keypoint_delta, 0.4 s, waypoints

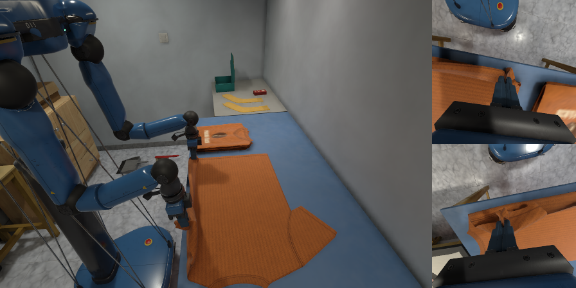R -142 623 498, 12 99 1, -5 0 100, 5. L -157 692 969, -4 100 0, -7 -1 100, 3. Base. Camera 1528, -3 54 84, 100 6 0

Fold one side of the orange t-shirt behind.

R572519504476502493475502502 L546507499460494500455494508 B500500500
